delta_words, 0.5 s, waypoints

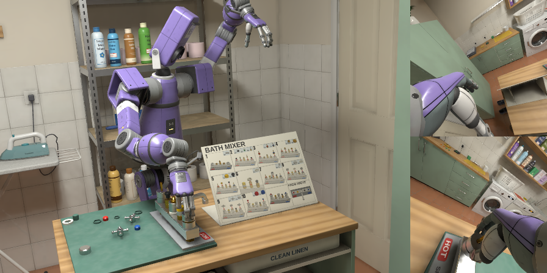R -94 586 1337, 0 100 0, 17 0 -98, 35, tips 15 21 125, 24 72 125, 6 71 125, -10 44 55. L 219 88 1973, 0 100 0, -64 0 76, 96, tips 15 12 123, 21 -106 124, 4 -106 125, -13 -107 122. Base. Camera 704, -2 24 97, 100 7 0

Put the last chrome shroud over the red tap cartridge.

R down 4 tipaway 0 close 15t501509498i500495499m500495499r500500500 L right 0 B500500500
